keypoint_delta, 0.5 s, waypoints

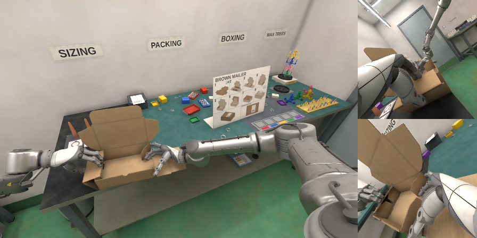R -136 591 470, -88 26 -40, -38 15 91, 104, tips 6 -31 124, 25 144 111, 8 87 136, -6 88 131. L -341 551 412, 57 80 19, -76 60 -25, 50, tips 11 -5 134, 25 -70 135, 7 -74 135, -11 -47 60. Base. Head -23 37. Camera 1446, 0 60 80, 100 0 0

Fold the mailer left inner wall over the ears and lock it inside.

R501513500501495498502507496t500499499i499498501m499499500r494495502 L496509498530482510501493500t502457493i498516494m499519491r500501500 B500500500
